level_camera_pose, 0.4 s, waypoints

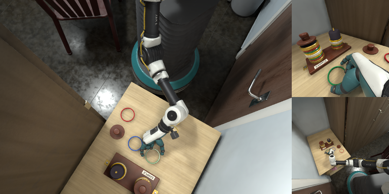R 39 1063 5, 5 70 -72, -100 0 -7, 50, tips 15 2 125, 15 91 126, 6 43 74, -10 40 66, -22 39 59. Base. Camera 1080, 1 97 25, 100 -1 0
R510766251505570428400500493050t500500500i500500500m500500500r500500500l500500500 B500500500

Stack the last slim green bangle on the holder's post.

R510767251505570428400500493043t499506500i500494500m500500497r500500497l501501498
